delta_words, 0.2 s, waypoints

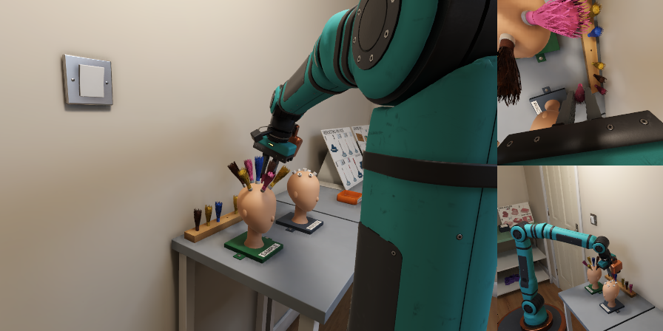R 60 208 831, -20 96 21, -79 -29 54, 18. Camera 368, 1 21 98, 100 -5 0

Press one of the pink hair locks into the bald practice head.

R right 60 up 36 near 23 tipaway 8 cw 1 tipleft 1 close 17
